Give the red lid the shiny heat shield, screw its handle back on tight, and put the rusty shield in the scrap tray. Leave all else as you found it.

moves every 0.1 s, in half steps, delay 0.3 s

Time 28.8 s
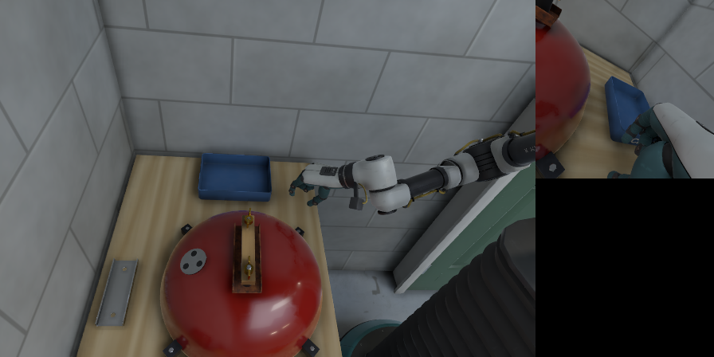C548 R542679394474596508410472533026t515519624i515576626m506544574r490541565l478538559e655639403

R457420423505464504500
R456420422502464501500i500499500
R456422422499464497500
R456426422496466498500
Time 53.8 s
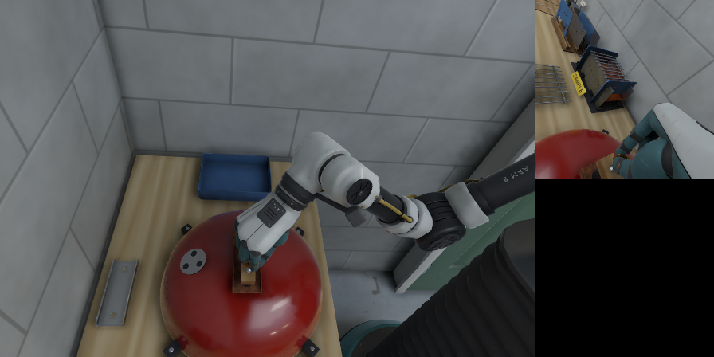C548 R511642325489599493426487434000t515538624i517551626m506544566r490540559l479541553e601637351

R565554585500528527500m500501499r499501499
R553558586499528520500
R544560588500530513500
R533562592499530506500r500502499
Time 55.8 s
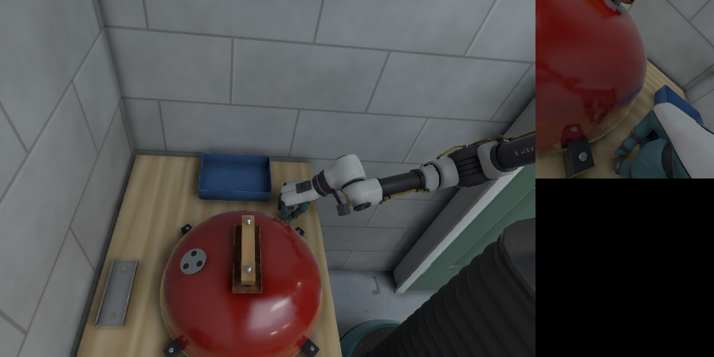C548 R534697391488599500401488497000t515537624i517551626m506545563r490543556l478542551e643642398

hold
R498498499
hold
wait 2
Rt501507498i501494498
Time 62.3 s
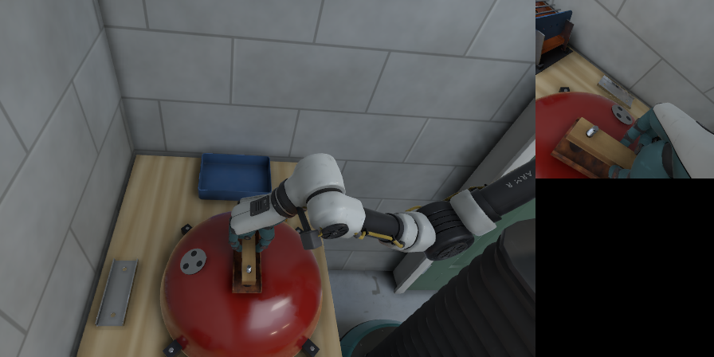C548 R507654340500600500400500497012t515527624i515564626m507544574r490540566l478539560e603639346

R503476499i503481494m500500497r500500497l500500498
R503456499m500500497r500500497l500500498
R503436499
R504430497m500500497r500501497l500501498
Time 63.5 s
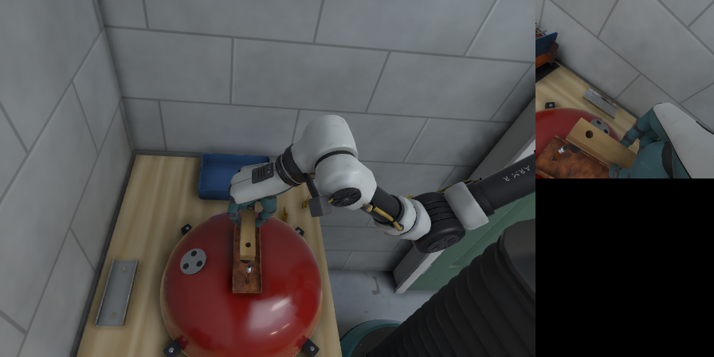C548 R504635345494600500400494499011t515527624i516563626m507544563r490542556l478541552e596633348

R486534587500516531500
R492538594499520524500
R497542597500522513500
R504542600501522503500
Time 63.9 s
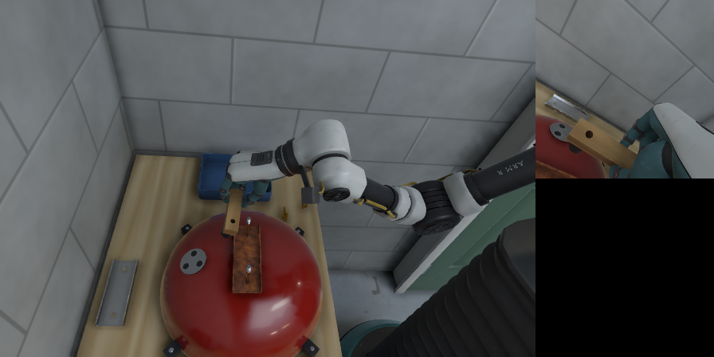C548 R498641360472596502404472507011t515527624i516563626m507544563r490542556l478541551e604640363

R511542599501520494500
R519542596500520491500
R527540589498518490500t503518495m500501500r500501500l500501500
R535538584498516490500
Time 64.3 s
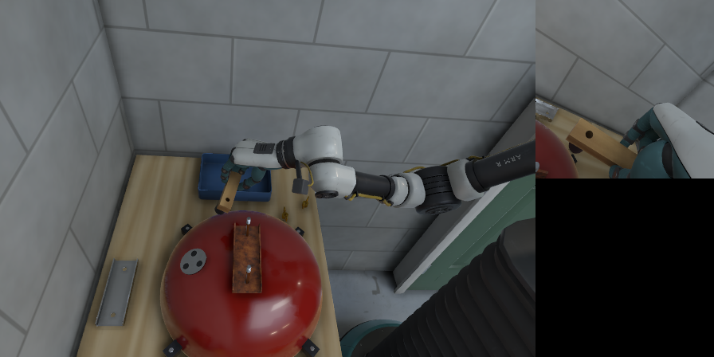C548 R496649380463593506410462520011t515527624i516563626m507544563r490542556l478541551e611641377

R536532571499514493500
R533526556500510496500
R525520539499506497500
R521516526
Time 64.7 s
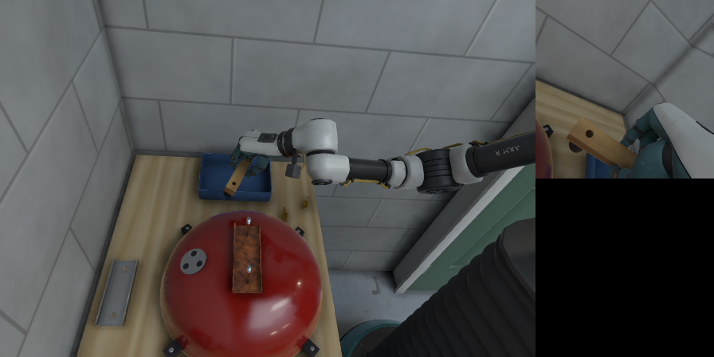C548 R501658398470595509410468531011t516527624i516563626m507545563r490542556l478542551e616639390

R512508512500502500500
hold
hold
R502496496
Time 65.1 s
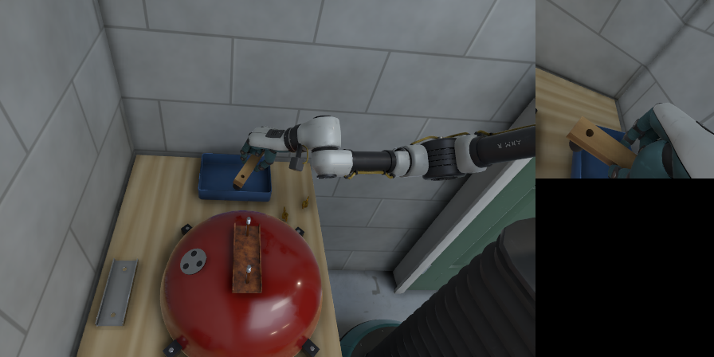C548 R507663408472596510411471536011t516527624i516563626m507545563r490543556l478542551e621637397

hold
B501498504
B503490517
B505479534
B508470549
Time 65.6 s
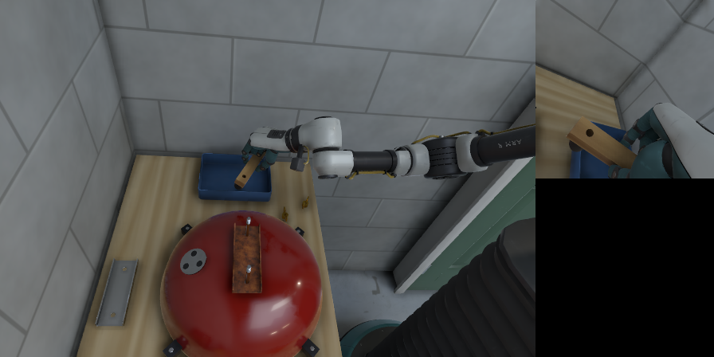C548 R507664408472596510412471537011t516527624i516563626m507545563r490543556l478542551e622637398

B511464560
B512460565
B512459566
Rt501518495 B511464560
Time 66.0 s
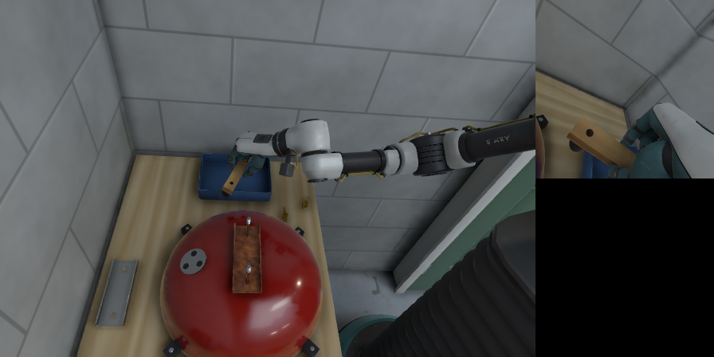C548 R496663400471595508409470528011t516527624i516563626m507545563r490543556l478542551e610637401

B509471550
B506481534
B503491517
hold
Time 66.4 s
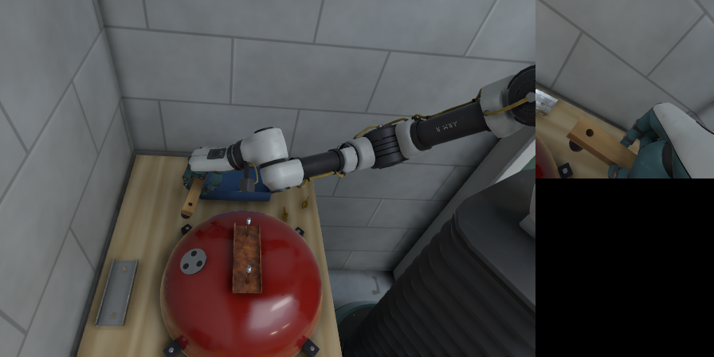C548 R471664382471596502405471511011t516527624i516563626m507545563r490543556l478542551e585637403

hold
hold
hold
hold
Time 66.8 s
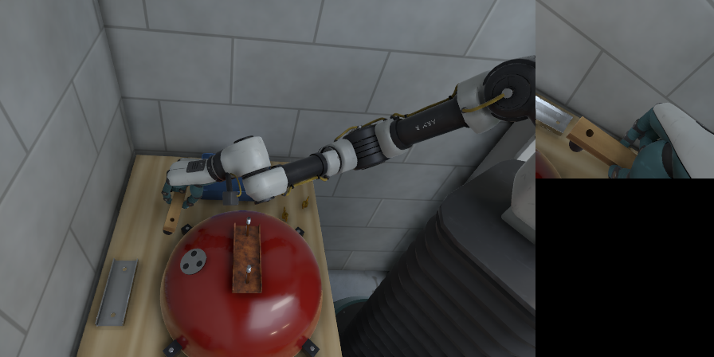C548 R465664373471596500404471504011t516527624i516563626m507545563r490543556l478542551e577637403

hold
hold
hold
hold
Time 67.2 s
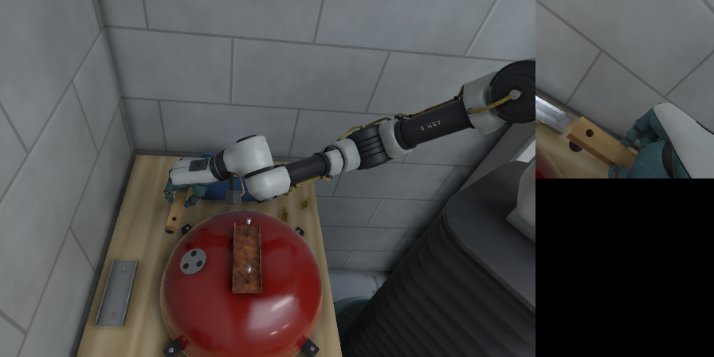C548 R465664374471596500405471505011t516527624i516563626m507545563r490543556l478542551e577637403

hold
R497512514500502500500
R489530532499506497500
R482552551498512495500
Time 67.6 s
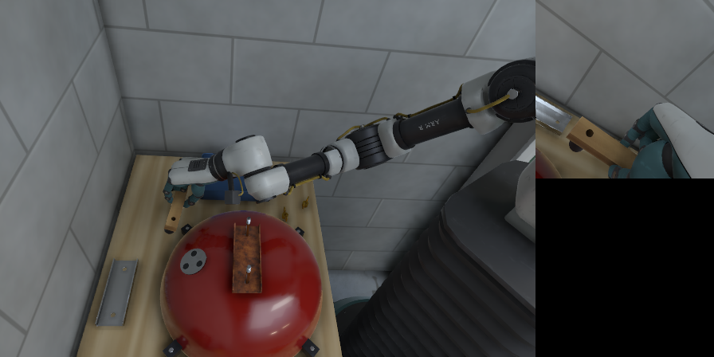C548 R465664374471596500405471505011t516527624i516563626m507545563r490543556l478542551e577637403

R479562561497516492500
R477566565499516484500
R477560560498516477500
R479548548498514472500
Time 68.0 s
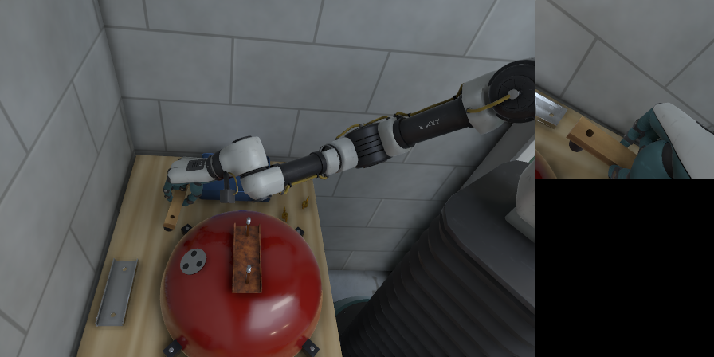C548 R463670379472596501404472508011t516527624i516563626m507545563r490543556l478542551e576636403

R484540537498510472500
R489532526499506475500
R493528519500504482500
R497524510500502491500
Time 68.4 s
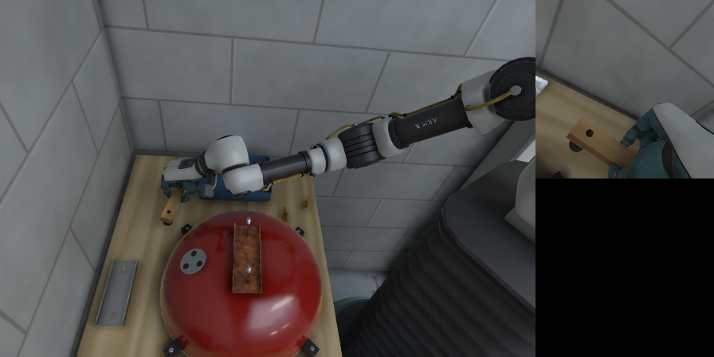C548 R459683392486599501403486519011t516527624i516563626m507545563r490543556l478542551e570634399

R503522504
R504512500
hold
hold
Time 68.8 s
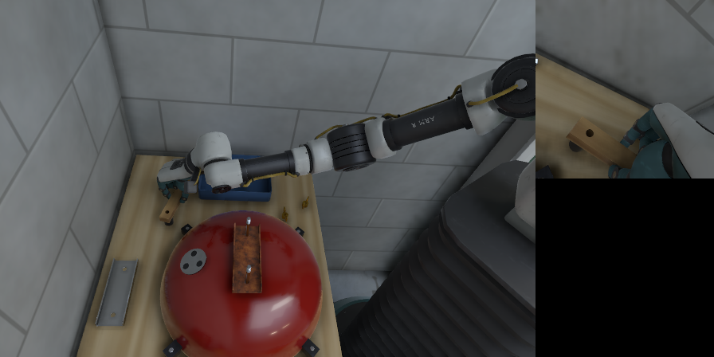C548 R457690396500600500403500522011t516527624i516563626m507545563r490543556l478542551e562629392

Rt500513496i502486495
Rt500505499i501495499
Rt500499500i500501500
Rt501497500i500503500
Rt500495500i499505500
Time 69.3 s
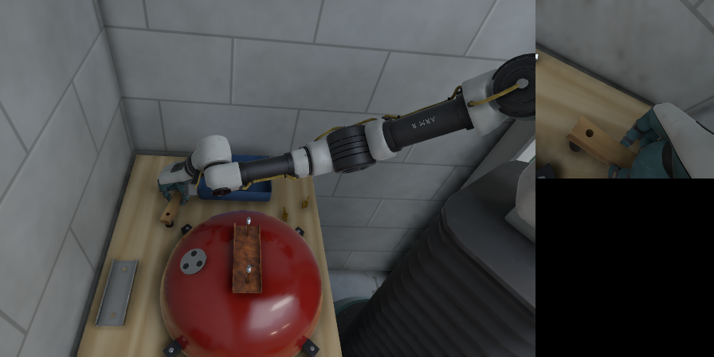C548 R458692396500600500403500522012t516527624i515563626m507545563r490543556l478542551e562630391

Rt500484500i500519499m500498503r500500503l501498502
Rt499474500i500528499m500498507r500499504l500499503
Rt499479500i500524499m500498508r500498507l501498505
Rm499500506r500499504l500499503
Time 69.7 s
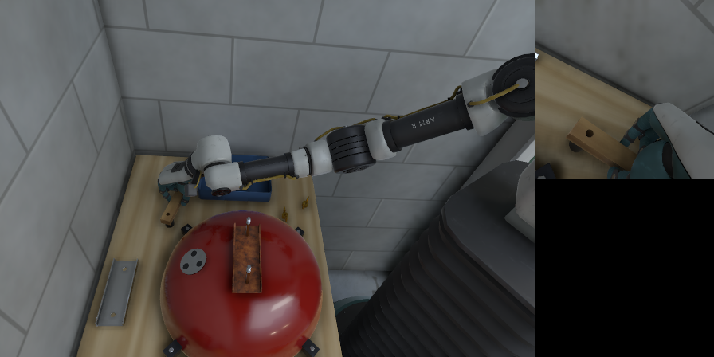C548 R458692396500600500403500522017t516524624i515566626m507545563r490543556l478542551e562630391

Rm499501505r500500504l500500502
R503492499r500500502l500500502
R503472499r500500502
R505444498501500503500r500500502
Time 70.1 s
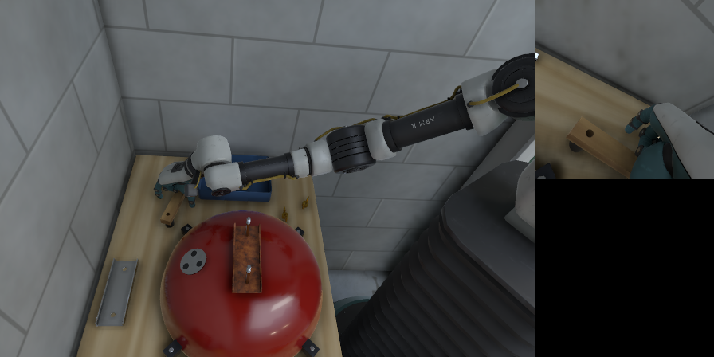C548 R458692396500600500403500522053t515500625i515593625m507543571r490541562l478540556e562630391

R511416492501498512500r500500502l501500501
R520400486502496519500l501500501
R534394472503494526500r500499501
R544394459504494533500l500499501
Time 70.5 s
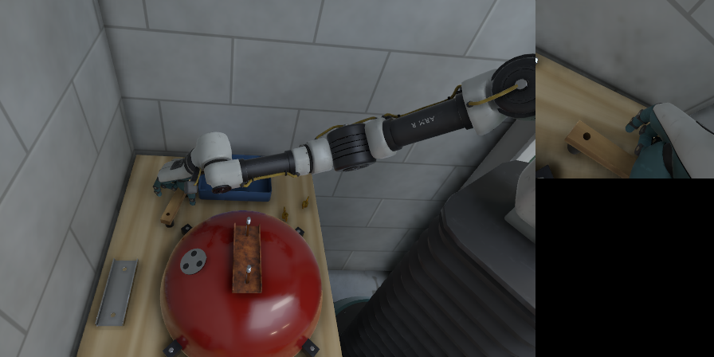C548 R458687396499600501403499522055t515499625i515594625m506544574r490541565l478540558e563630394

R554404449503492535500
R560408442501492534500
R562416437500490527500
R561422434498490521500
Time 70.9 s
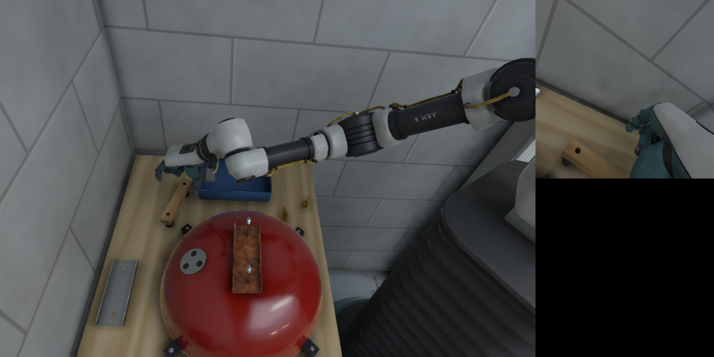C548 R462668391482598503403482519055t515499625i515594625m506544574r490540566l479540559e572631408

R563426431497490514500
R565432427499490506500
R568438424499490497500
R567444422498490490500
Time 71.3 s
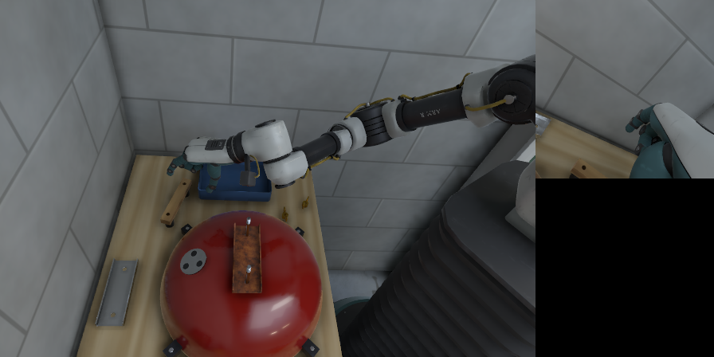C548 R473651379463593502408463513055t515499625i515594625m506544574r490540566l478539559e581630417

R569452418498490481500
R570464416499490475500
R571484415502490470500
R567508417504490469500
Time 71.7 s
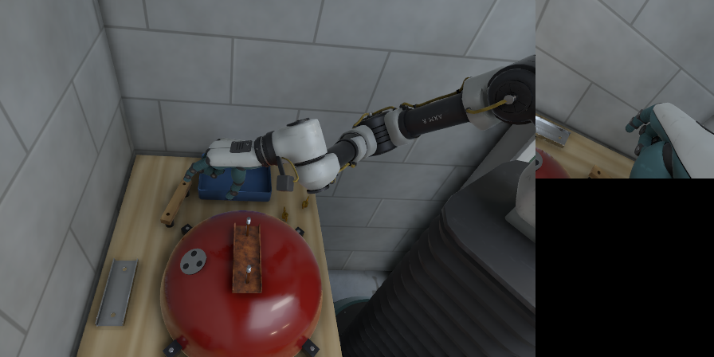C548 R486639365462593498408463508055t515499625i515594625m506544574r490540566l478539559e583636411

R558542428506490470500
R542568447507492472500
R527578469506496478500
R514572485504498487500
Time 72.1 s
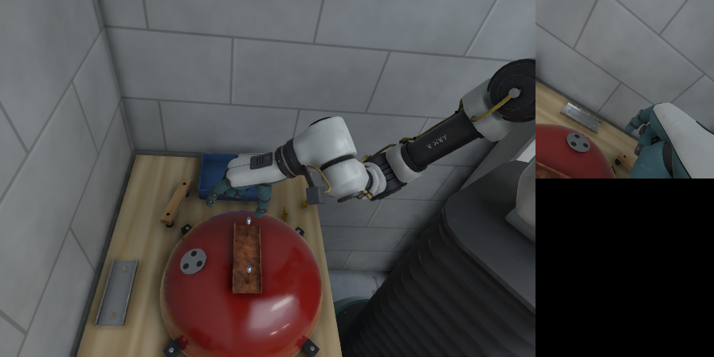C548 R500636348480598497402481501055t515499625i515594625m506544574r490540566l478539559e584646383

R505556494502498492500
R504540497
R503520499
hold
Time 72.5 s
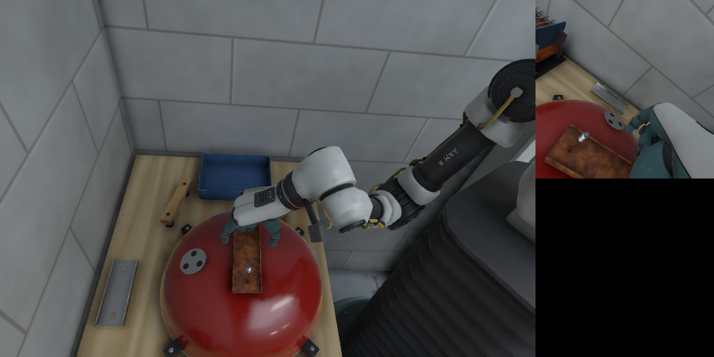C548 R507650341496600500400496497055t515499625i515594625m506544574r490540566l478539559e591650371

R501498498
hold
hold
hold
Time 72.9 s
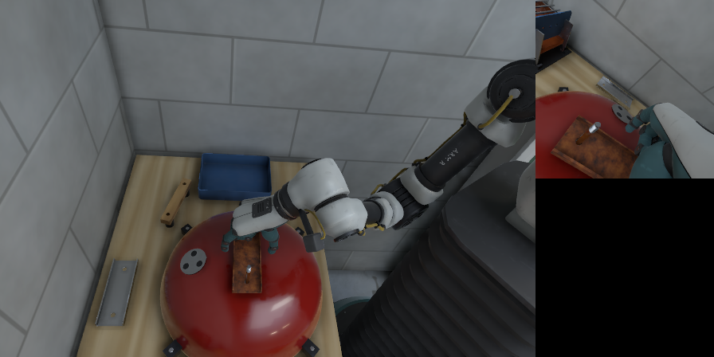C548 R507656341497600500400497497055t515499625i515594625m506544574r490540566l478539559e593650372

hold
hold
R501498498
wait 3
R501512498t500504500i500494500
R501528498
R504532497t500504500i500494500
R504522497t500504500i500494500
R503510499t500504500i500494500
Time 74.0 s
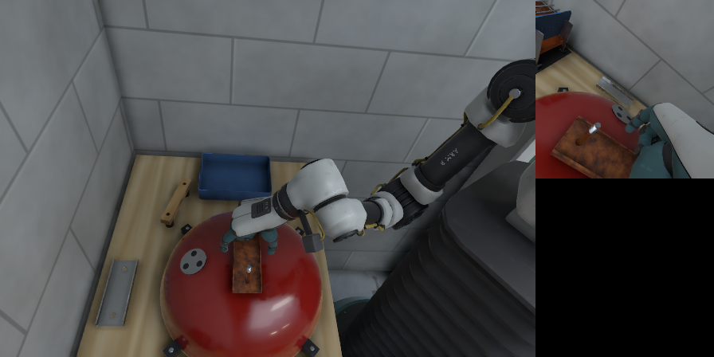C548 R506657340497600500400497497054t515500625i515593625m506544574r490540566l478539559e593650372

Rt500504500i500494500
Rt500504500i500494500
Ri500494500
Rt500503500i500501500
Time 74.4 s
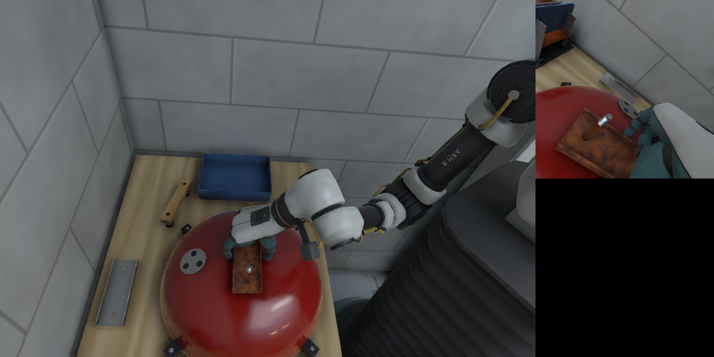C548 R507662340497600500400497497044t515505625i515584625m506544574r490540566l478539559e596651373

Rt500503500i500501500
Rt500504500
Rt500499500i500499500
R501498498t501506500i501492500m500500499r500500499
R501498498t501512499i501485499m500500497r500500497l501501498
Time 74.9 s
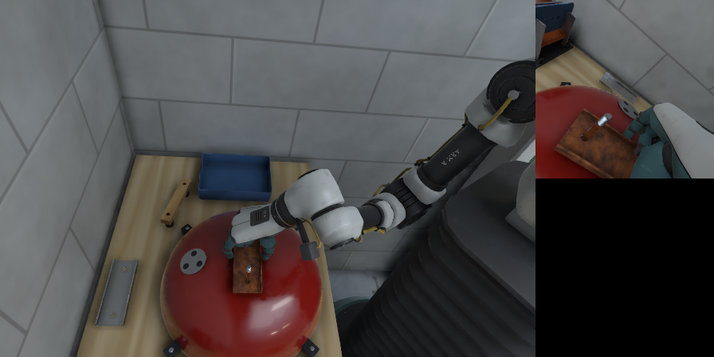C548 R507662340497600500400497497038t515510625i515582625m506544574r490540566l478539559e596651373

Rt501517498i502482498
R503494499t501517498m500500497r500500497l501501497
R503476499t501519498i502482497m500500497r500500497
R501456498m500500497r500500497l500500498
R501434498m500500497r500500497l500500498
R504426497m501500497r500500497l500500498
